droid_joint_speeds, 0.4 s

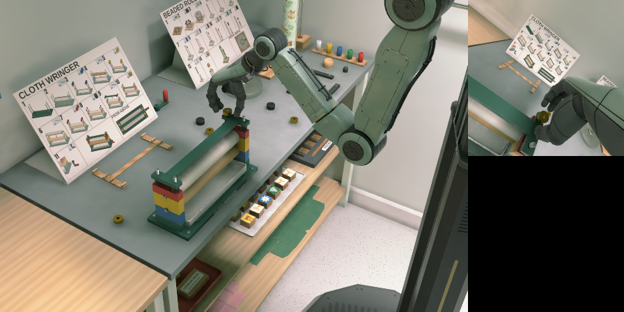R joints 24 5 124 3 -92 -3, 529 -171 199, 0 1 -100, 94 -34 -1, 44, tips 19 25 149, 31 88 150, 8 87 149, -13 49 79. Torso joints 731. Base. Camera 206 1189 1119, 17 -77 -62, -98 -22 0

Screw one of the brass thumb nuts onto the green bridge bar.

[0.20, 0.07, -0.10, 0.50, -0.08, -0.66, 0.62, 0.000, 0.000, 0.000, 0.000, 0.000, 0.000, 0.000, 0.000, 0.000, 0.000, 0.000, 0.000, 0.000, 0.000, 0.000, 0.000]
